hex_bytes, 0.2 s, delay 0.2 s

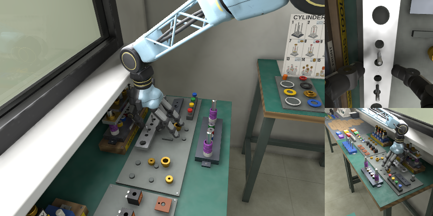R -81 531 604, 3 100 -1, 96 -3 -28, 41, tips 0 -35 175, 30 110 168, 0 30 177, -30 106 171. Camera 561, -4 60 80, 100 7 0

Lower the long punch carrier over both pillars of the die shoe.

7FF8317B0800800800D3B8008008008007F08098008008008007F4803
